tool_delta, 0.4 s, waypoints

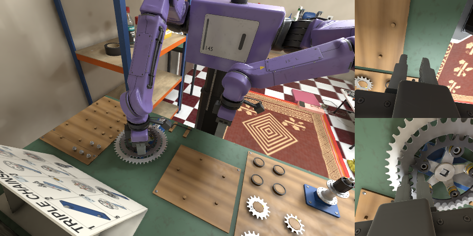R -93 486 377, -1 100 0, -18 0 98, 13. L 192 419 425, 0 100 0, 42 0 91, 24. Base. Camera 546, 5 65 75, 100 -8 0

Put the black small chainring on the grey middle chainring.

R501500501500500500515 L500500500 B500500500
